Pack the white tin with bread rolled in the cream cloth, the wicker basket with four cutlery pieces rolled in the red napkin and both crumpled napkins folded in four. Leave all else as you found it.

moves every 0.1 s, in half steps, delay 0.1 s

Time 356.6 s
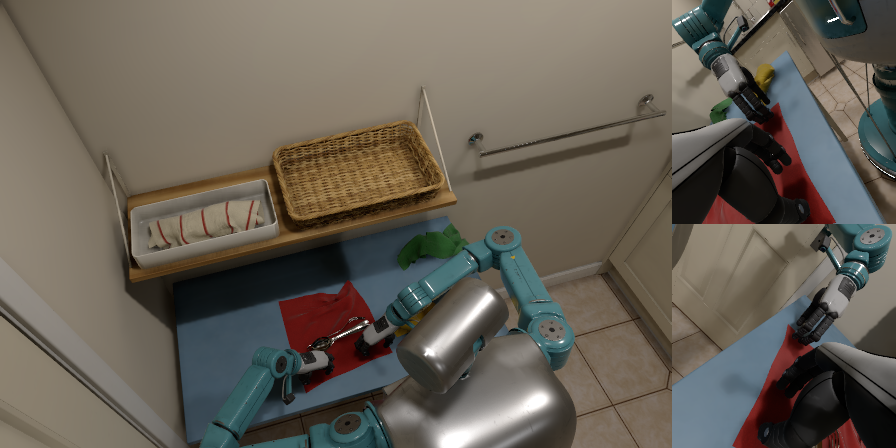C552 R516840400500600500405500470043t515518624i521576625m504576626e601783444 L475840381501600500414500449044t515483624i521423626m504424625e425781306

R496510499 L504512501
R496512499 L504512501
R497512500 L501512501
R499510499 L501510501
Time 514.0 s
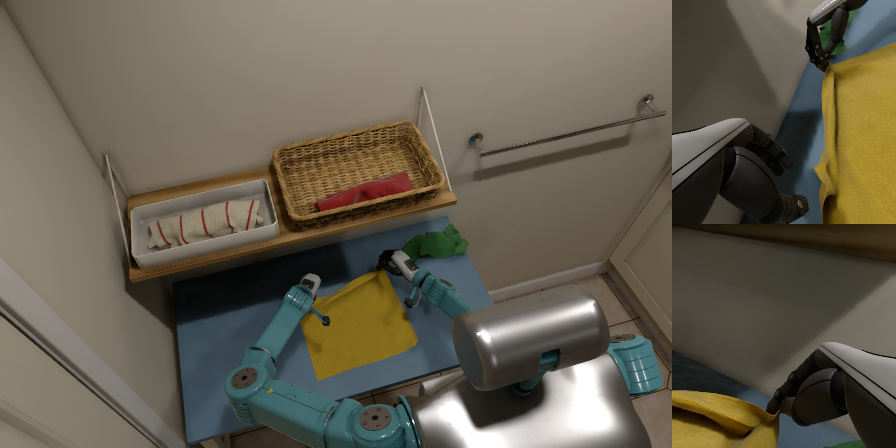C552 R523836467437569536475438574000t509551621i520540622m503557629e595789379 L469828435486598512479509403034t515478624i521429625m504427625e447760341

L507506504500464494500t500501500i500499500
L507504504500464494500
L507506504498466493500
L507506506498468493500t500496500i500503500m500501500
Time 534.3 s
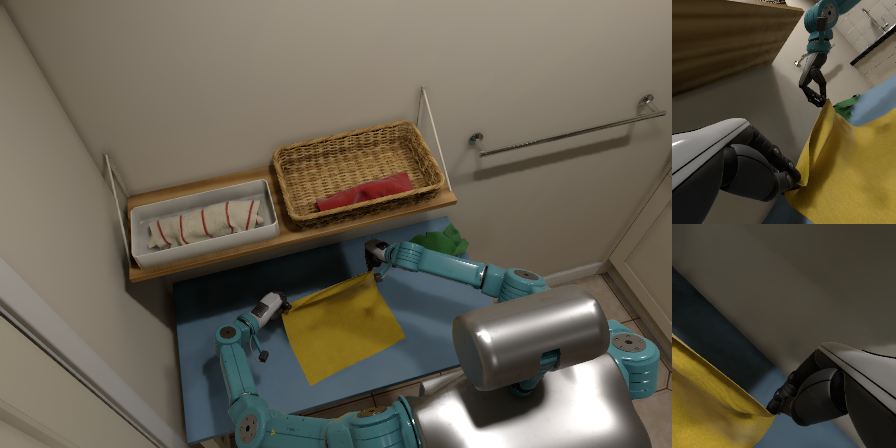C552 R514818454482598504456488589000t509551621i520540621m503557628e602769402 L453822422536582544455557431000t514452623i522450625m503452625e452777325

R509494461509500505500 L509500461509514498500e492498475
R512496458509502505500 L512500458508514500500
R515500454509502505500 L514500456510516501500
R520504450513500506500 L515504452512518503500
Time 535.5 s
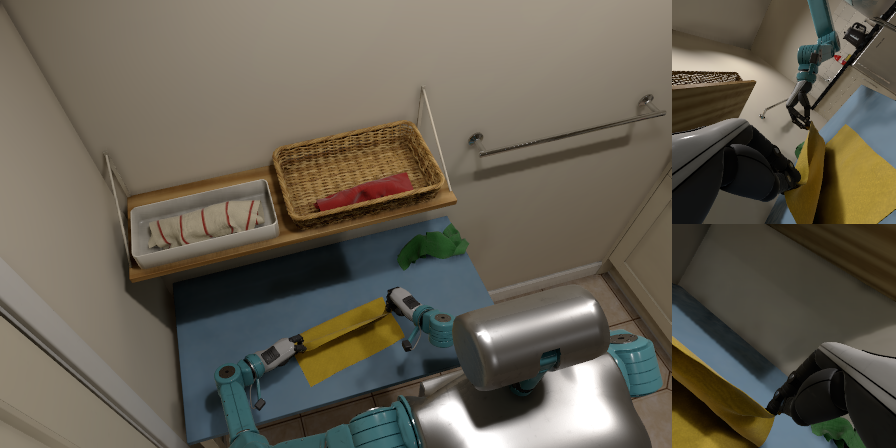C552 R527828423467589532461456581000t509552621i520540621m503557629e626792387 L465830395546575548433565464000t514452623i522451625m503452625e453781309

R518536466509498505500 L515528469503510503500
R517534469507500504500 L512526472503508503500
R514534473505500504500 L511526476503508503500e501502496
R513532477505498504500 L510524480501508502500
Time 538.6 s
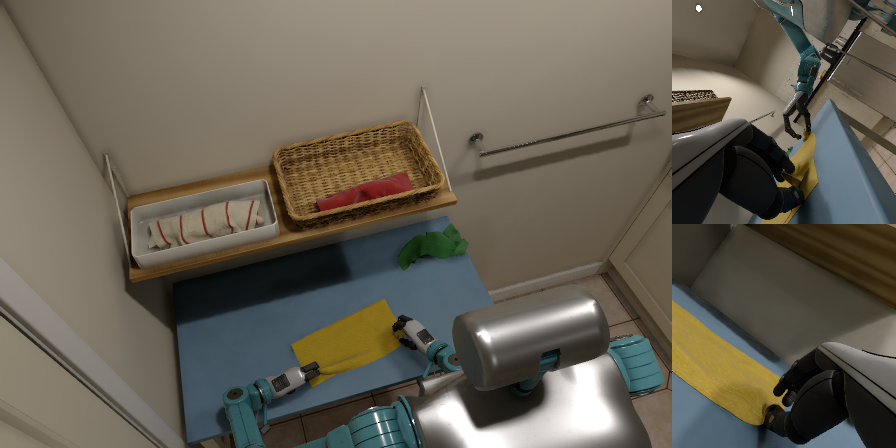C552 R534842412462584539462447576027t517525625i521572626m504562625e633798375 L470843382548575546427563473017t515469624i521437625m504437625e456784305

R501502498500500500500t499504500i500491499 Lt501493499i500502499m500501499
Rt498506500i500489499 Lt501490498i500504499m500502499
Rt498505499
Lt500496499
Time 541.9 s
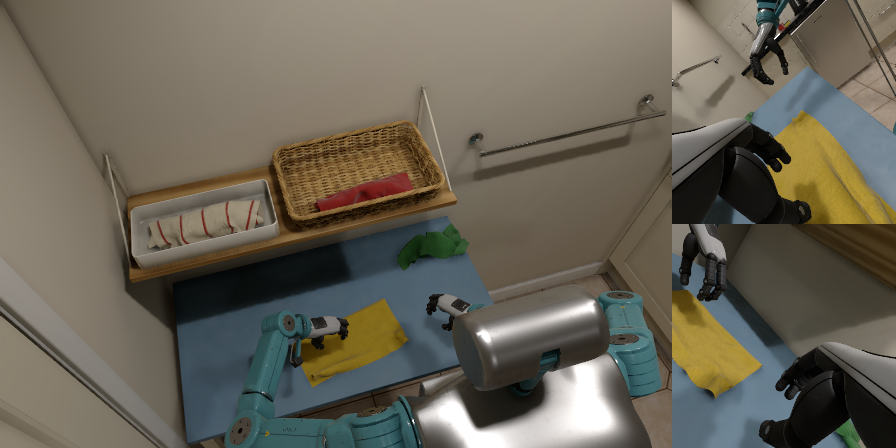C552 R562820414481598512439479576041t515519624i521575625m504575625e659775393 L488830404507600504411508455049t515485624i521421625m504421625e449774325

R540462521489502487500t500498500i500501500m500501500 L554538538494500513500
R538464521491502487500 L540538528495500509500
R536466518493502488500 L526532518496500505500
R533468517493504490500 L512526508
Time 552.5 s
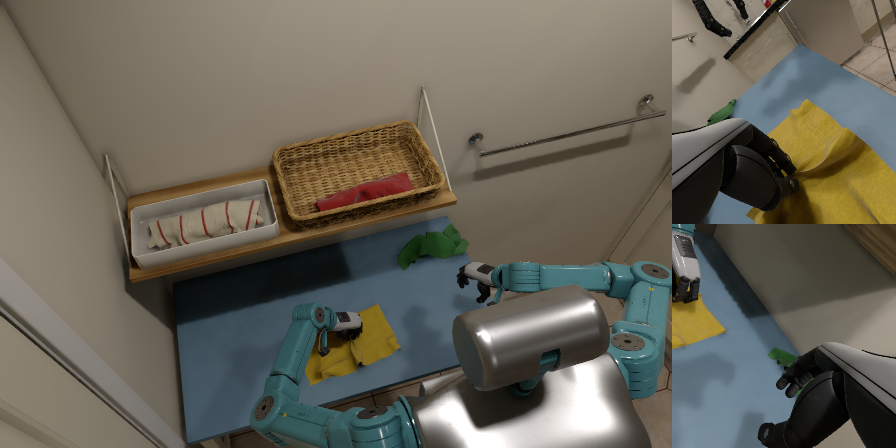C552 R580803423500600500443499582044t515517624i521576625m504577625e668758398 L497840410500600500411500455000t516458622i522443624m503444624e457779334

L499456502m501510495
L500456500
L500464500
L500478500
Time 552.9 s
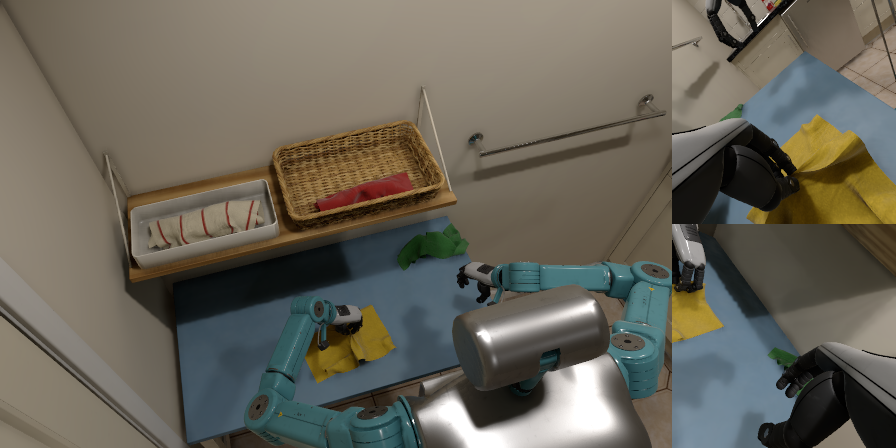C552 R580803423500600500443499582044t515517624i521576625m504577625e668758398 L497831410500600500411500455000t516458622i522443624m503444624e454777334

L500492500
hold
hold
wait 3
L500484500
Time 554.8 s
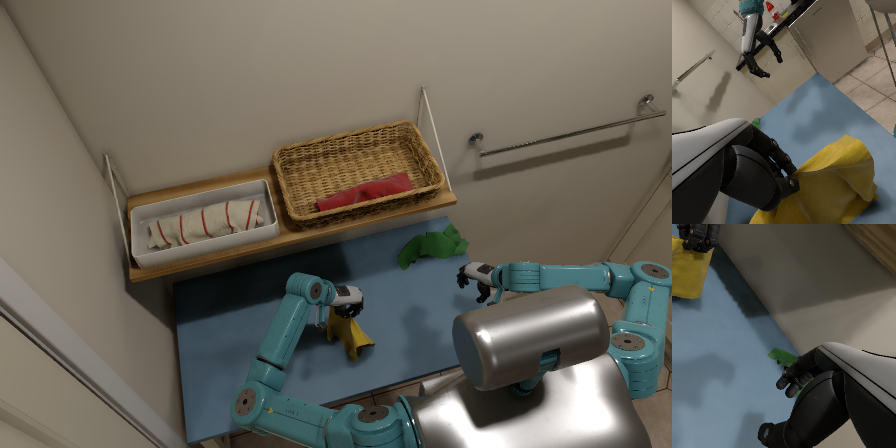C552 R580803423500600500443499582044t515517624i521576625m504577625e668758398 L497805410500600500411500455000t516458622i522443624m503444624e449768337

L501468496500494500500
L501468496500492500500
L503468497500490500500
L503468497500486500500
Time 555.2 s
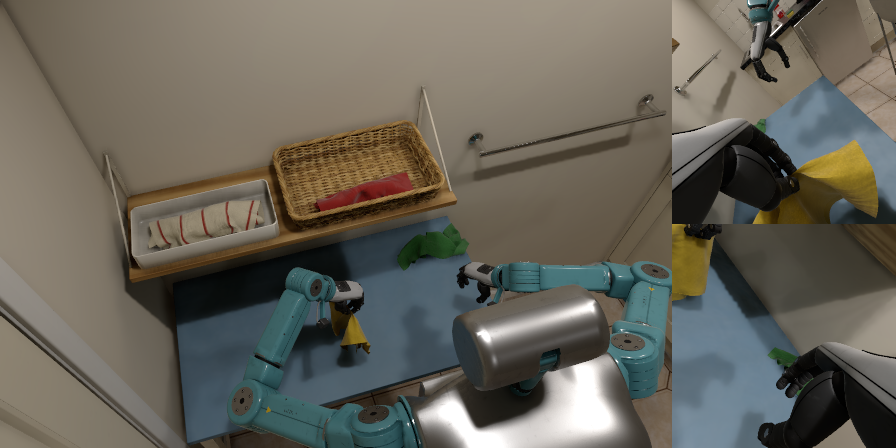C552 R580803423500600500443499582044t515517624i521576625m504577625e668758398 L498798409500600500413500451000t516458622i522443624m503444624e448766336

L504468495500484500500
L504468495498480499500
L504470495499478498500
L504472495501474498500
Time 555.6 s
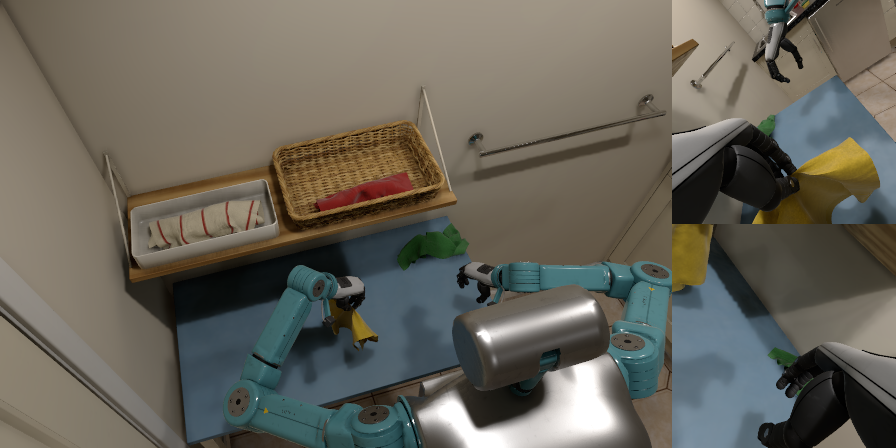C552 R580803423500600500443499582044t515517624i521576625m504577625e668758398 L498791408500600500420500440000t516458622i522443624m503444624e446763335

L504472495500472500500
L504474495500468500500
L505476495500466500500
L505478495500466500500
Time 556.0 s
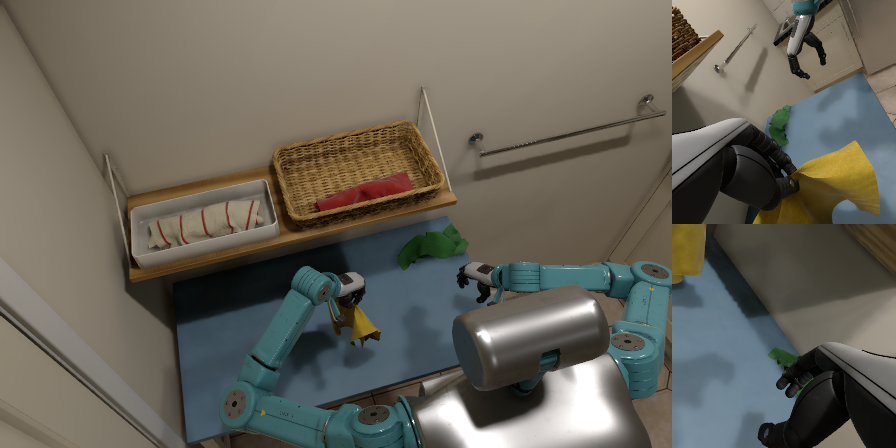C552 R580803423500600500443500582044t515517624i521576625m504577625e668758398 L499786407500600500435500424000t516458622i522443624m503444624e445762334

L504480495500466500500
L504484493500464500500
L504486493500464500500
L505486495500464500500
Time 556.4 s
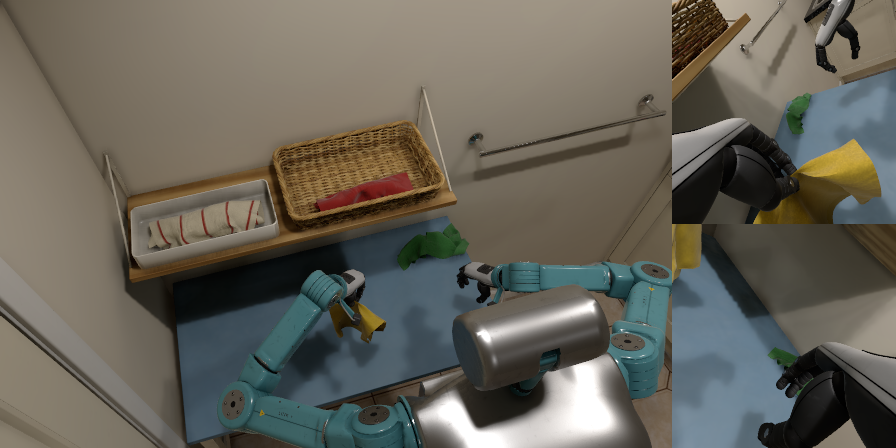C552 R580803423500600500443500582044t515517624i521576625m504577625e668758398 L500782406500600500456500410000t516458622i522443624m503444624e445761334

L505488495500466500500
L505490495500466500500e504496514
L504492495500466500500
L504494495500466500500
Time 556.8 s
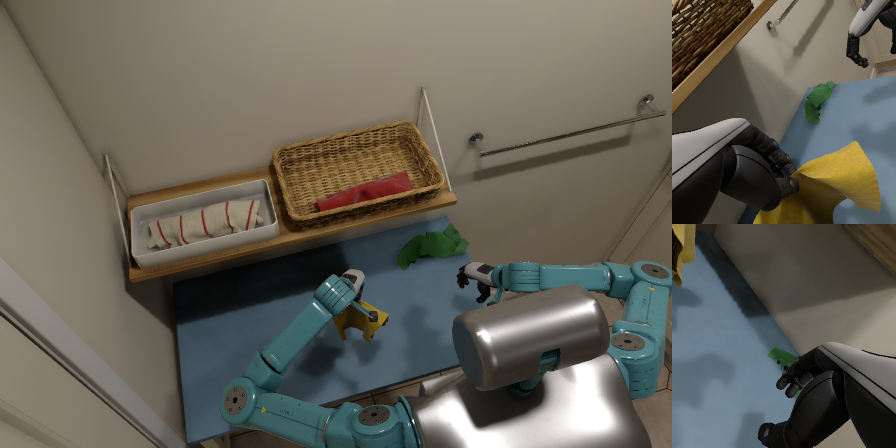C552 R580803424500600500443499582044t515517624i521576625m504577625e668758398 L501779405500600500480500402000t516458622i522443624m503444624e446761337

L504496495500468500500
L505496495500470500500
L504498495500470500500
L504498495498468499500
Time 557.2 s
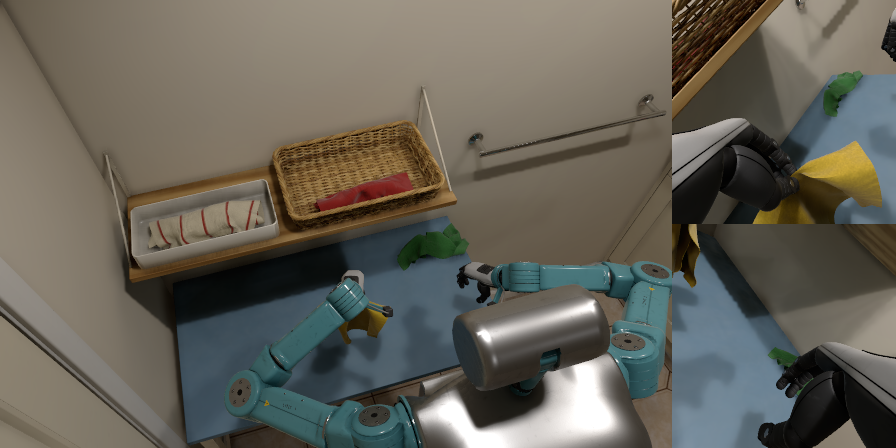C552 R580803423500600500443500582044t515517624i521576625m504577625e668758398 L502778404500600500504500400000t516458622i522443624m503444624e449762342

L504498495498472499500e511496526
L503498497499482502500
hold
L500500500
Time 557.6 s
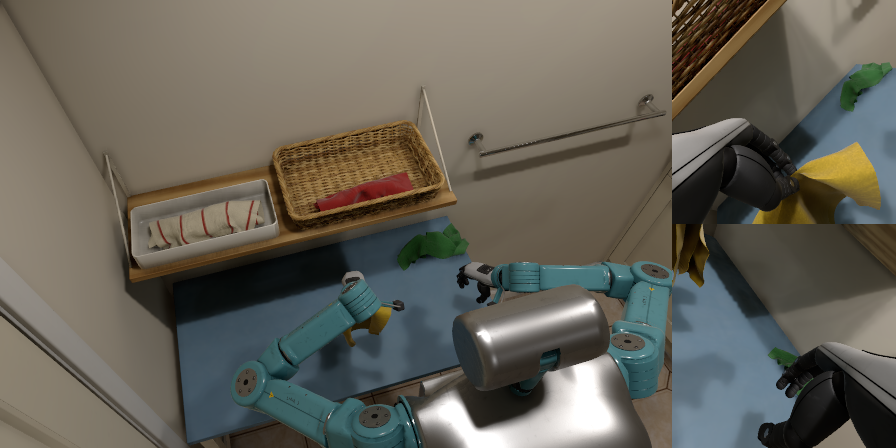C552 R580803423500600500443500582044t515517624i521576625m504577625e668758398 L502778403500600500520500402000t516458622i522443624m503444624e450762345

hold
hold
hold
hold
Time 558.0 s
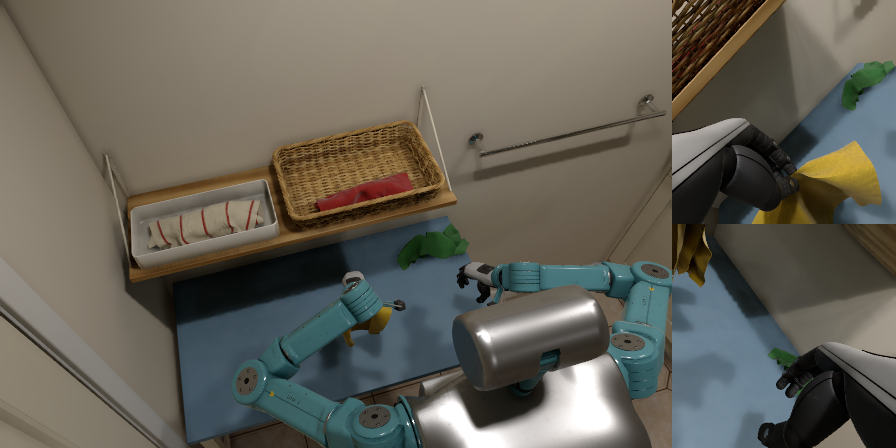C552 R580803423500600500443499582044t515517624i521576625m504577625e668758398 L502778403500600500520500402000t516458622i522443624m503444624e450762345

hold
hold
hold
hold
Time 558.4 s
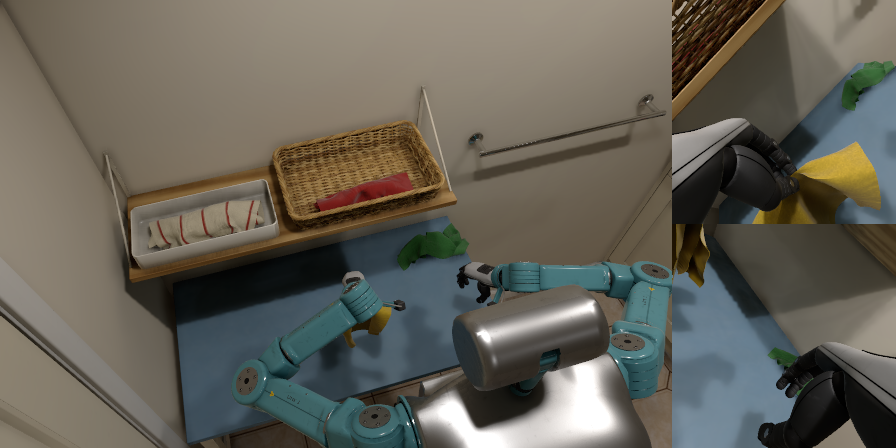C552 R580803423500600500443500582044t515517624i521576625m504577625e668758398 L502778403500600500520500402000t516458622i522443624m503444624e450762345

hold
hold
hold
hold
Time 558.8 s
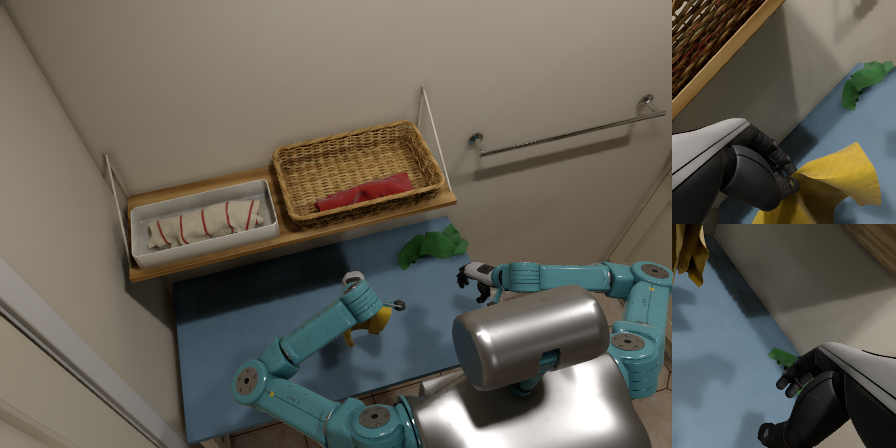C552 R580803423500600500443500582044t515517624i521576625m504577625e668758398 L502778403500600500520500402000t516458622i522443624m503444624e450762345

hold
hold
L498522485
L496546470501500498500
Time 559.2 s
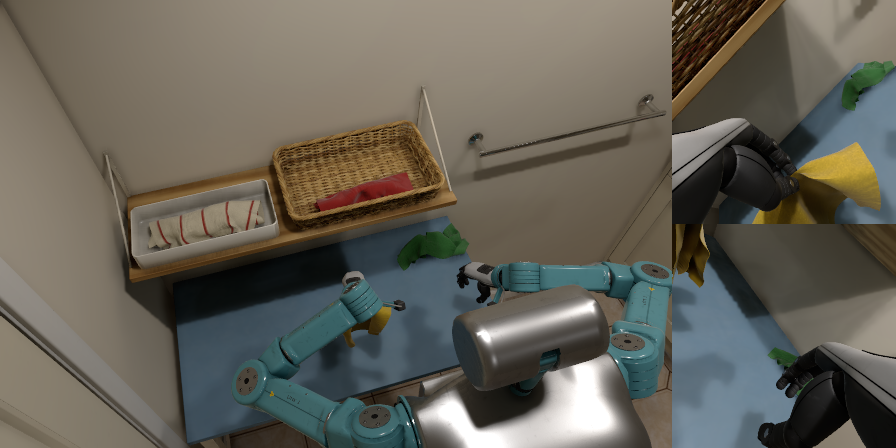C552 R580803423500600500443500582044t515517624i521576625m504577625e668758398 L502778403500600500520500402000t516458622i522443624m503444624e450762344

L494556461
L493554465
L494554469
L495554472e488506453
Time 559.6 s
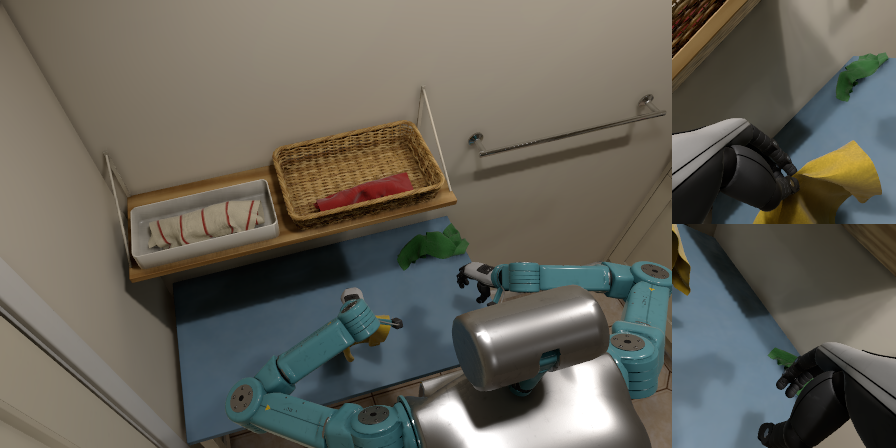C552 R580803423500600500443499582044t515517624i521576625m504577625e668758398 L501790395501600500520500402000t516458622i522443624m503444624e447766333

L496554476
L497552482
L496552491
L499550498
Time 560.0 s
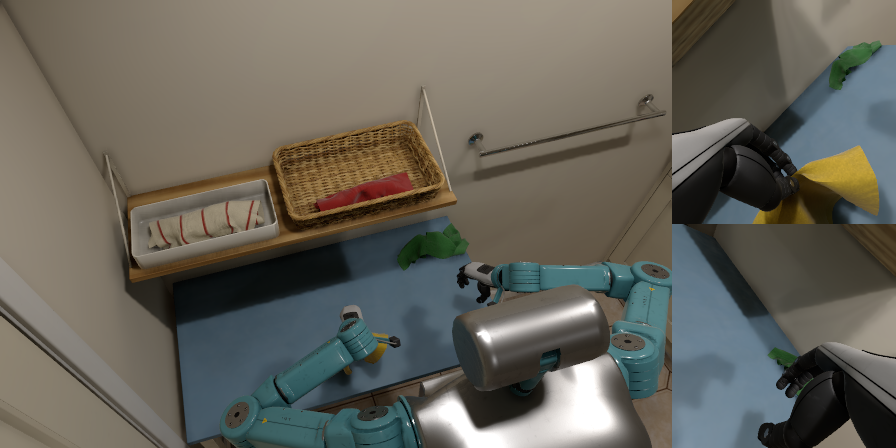C552 R580803423500600500443499582044t515517624i521576625m504577625e668758398 L500801391501600500520500402000t516458622i522443624m503444624e445768325

L499546504
L499544510
L498542514
L498538520
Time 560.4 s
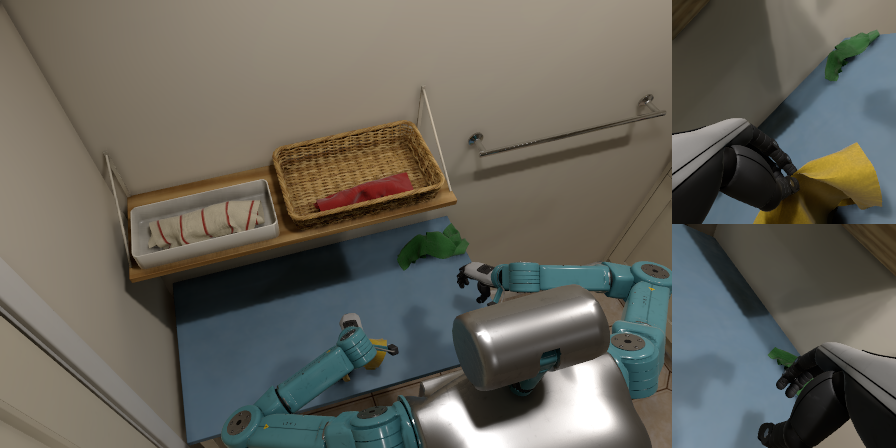C552 R580803423500600500443500582044t515517624i521576625m504577625e668758398 L500811392501600500520500402000t516458622i522443624m503444624e447771323

L497536526
L497534534
L496532543
L495530546
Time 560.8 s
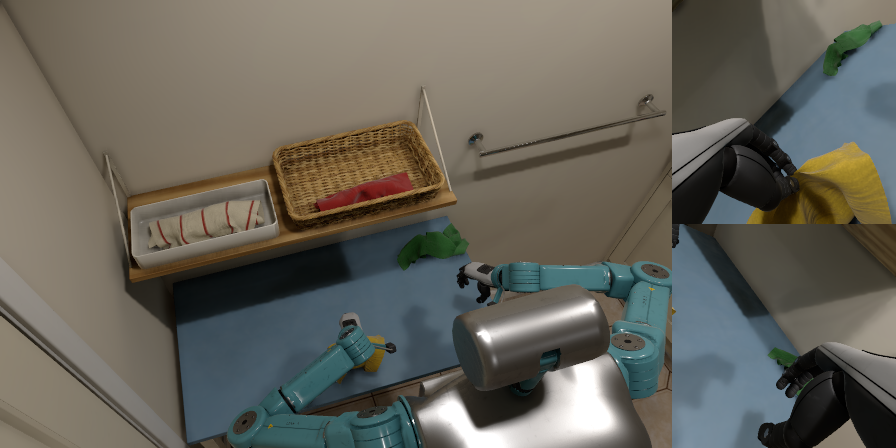C552 R580803423500600500443499582044t515517624i521576625m504577625e668758398 L499818398501600500520500402000t516458622i522443624m503444624e450775325

L495534548
L497536549e515510527
L496538551
L496538551
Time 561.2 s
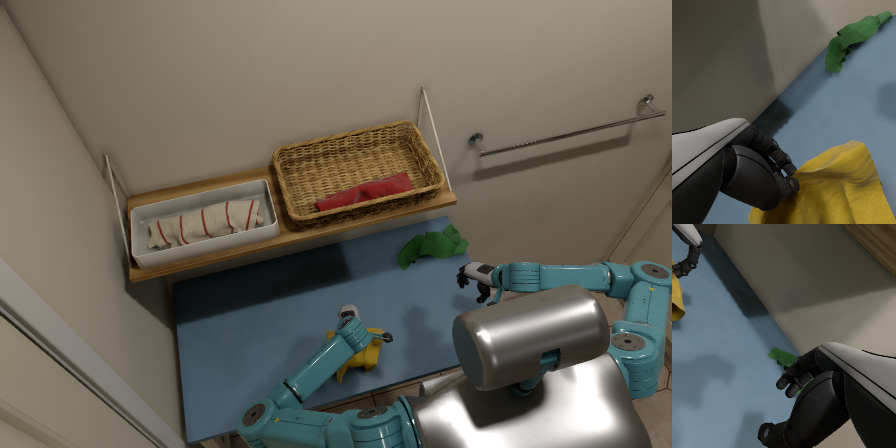C552 R580803423500600500443499582044t515517624i521576625m504577625e668758398 L499826408501600500520500402000t516458622i522443624m503444624e454777331

L497536549
L495534546
L496532543
L496528536
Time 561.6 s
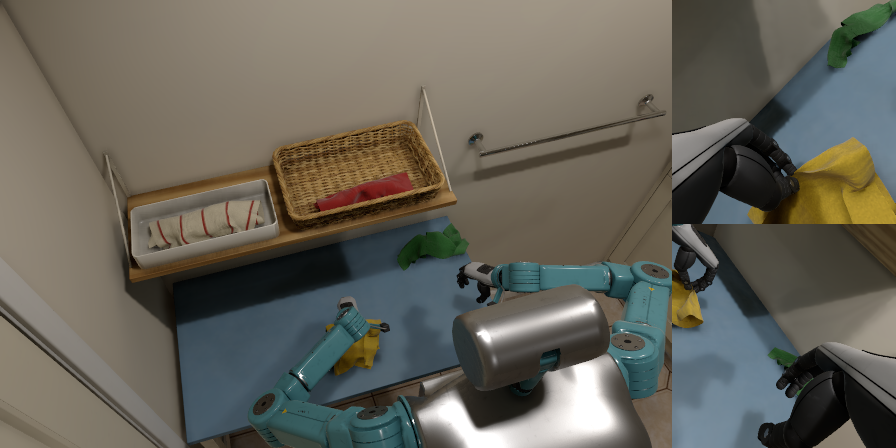C552 R580803423500600500443499582044t515517624i521576625m504577625e668758398 L498834419501600500520499402000t516458622i522443624m503444624e459780336

L498524531
L499520527
L497518524
L498518522
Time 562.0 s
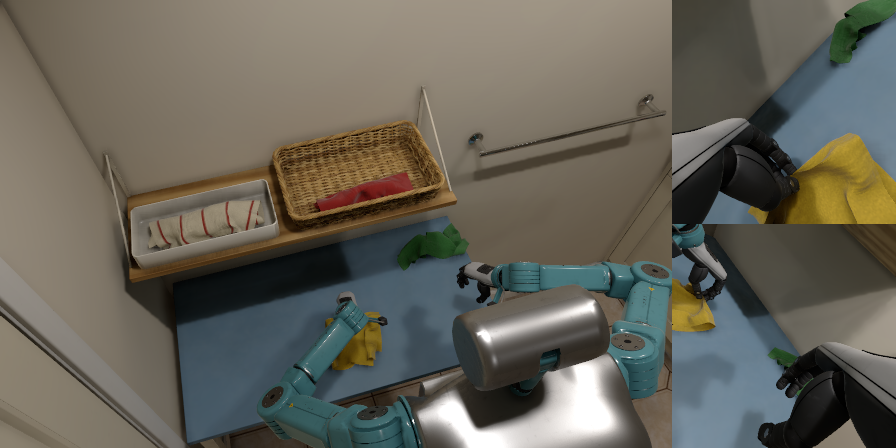C552 R580803423500600500443499582044t515517624i521576625m504577625e668758398 L497838425501600500520500402000t516458622i522443624m503444624e462781340

L499516518
L500514516
L498512516
L498510514
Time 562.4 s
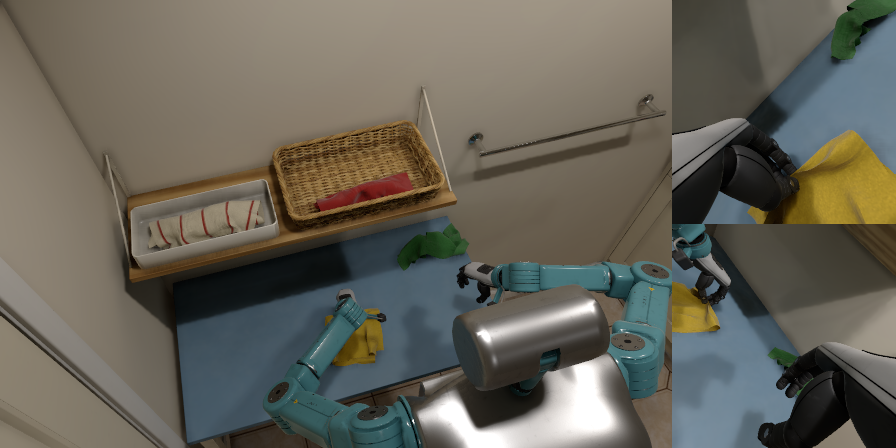C552 R580803423500600500443499582044t515517624i521576625m504577625e668758398 L497842429501600500520500402000t516458622i522443624m503444624e465782343

L500506508
hold
L500500500
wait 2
L499486496
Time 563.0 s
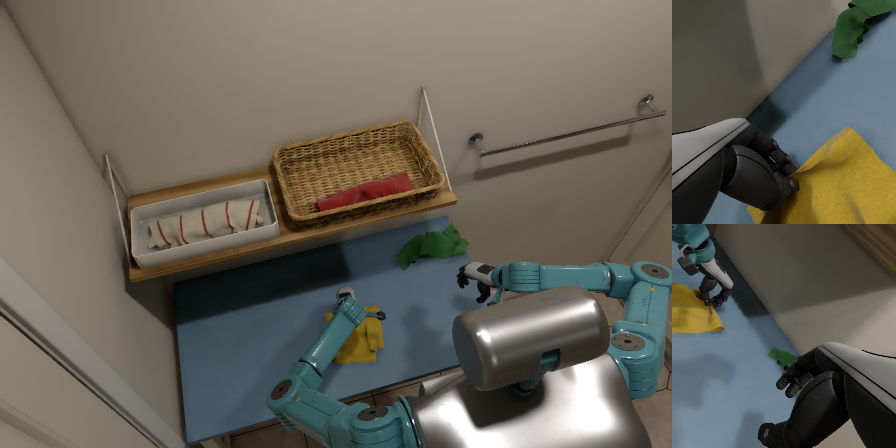C552 R580803423500600500443500582044t515517624i521576625m504577625e668758398 L497843430501600500520500402000t516458622i522443624m503444624e465782343

L498474491
L499464489
L499462487
L502458484e479484494
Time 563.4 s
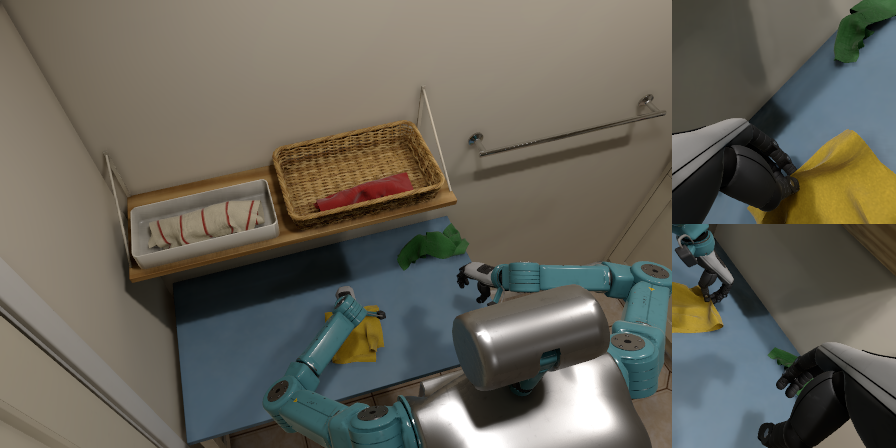C552 R580803423500600500443499582044t515517624i521576625m504577625e668758398 L497837429501600500520500402000t516458622i522443624m503444624e463781342

L504454478e477482494
L506448472
L508442465
L512436456
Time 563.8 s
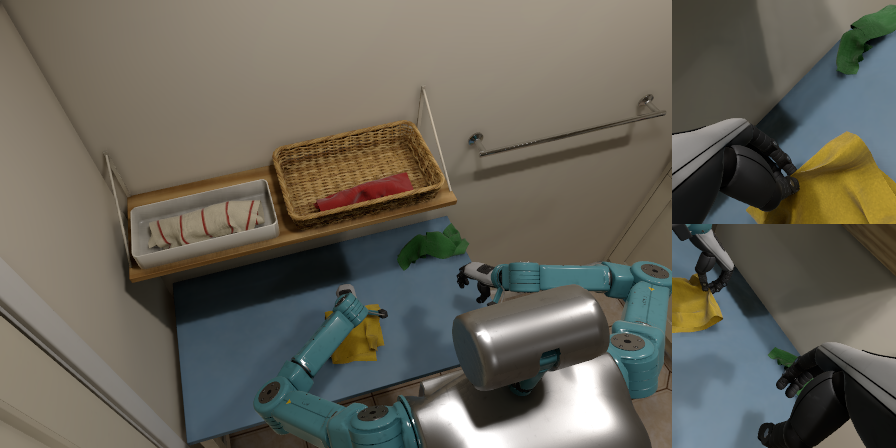C552 R580803423500600500443500582044t515517624i521576625m504577625e668758398 L497827424501600500520500402000t516458622i522443624m503444624e458777340

L514432448
L514426450
L512422456
L510418465500500500500e481470507
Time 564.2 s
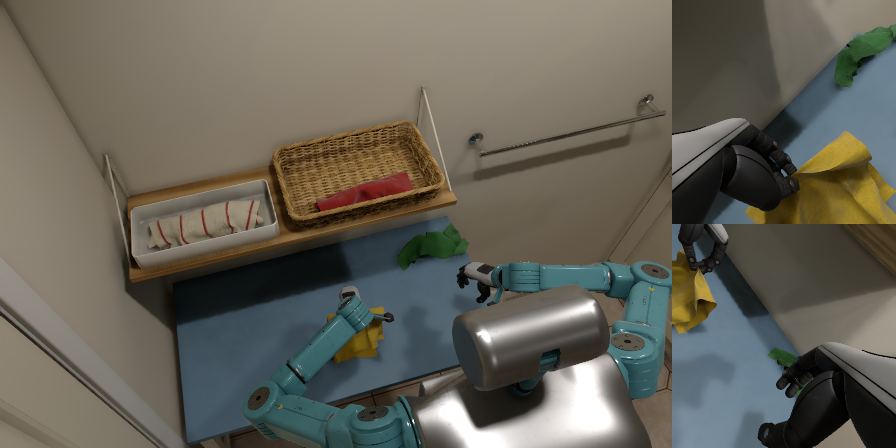C552 R580803423500600500443499582044t515517624i521576625m504577625e668758398 L500812413501600501520501402000t516458622i522443624m503444624e453773337

L507418473
L506416479502500501500
L505418481504498501500
L505420483506498502500
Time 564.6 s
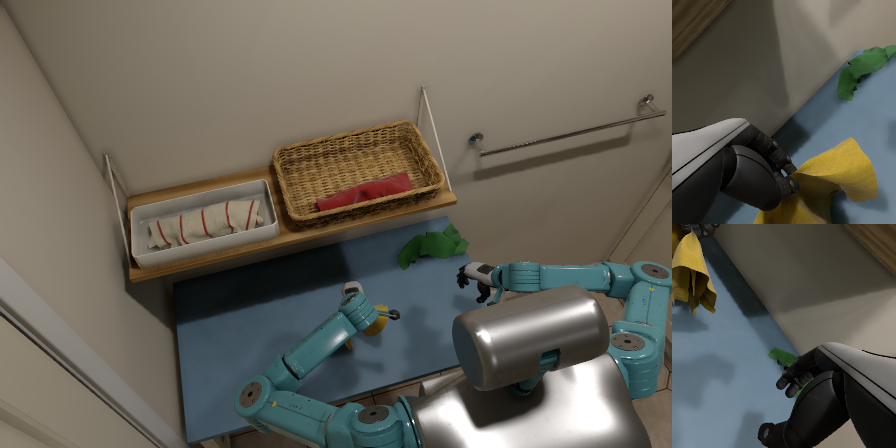C552 R580803423500600500443500582044t515517624i521576625m504577625e668758398 L502795408500600502520502402000t516458622i522443624m503444624e451768340

L504422485506498502500
L503426488508498502500
L505432491508498502500e499468527
L504436493508498502500e493454525
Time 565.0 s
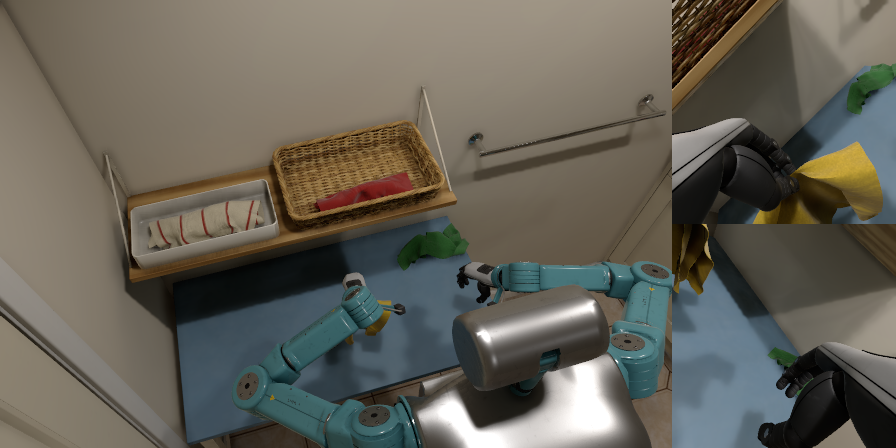C552 R580803423500600500443499582044t515517624i521576625m504577625e668758398 L502779405499600508522508403000t516458622i522443624m503444624e450762345

L502440494506498502500e486440521
L501442496506498502500e488438520
L501448498506498502500e490446514
L501468498e494466507
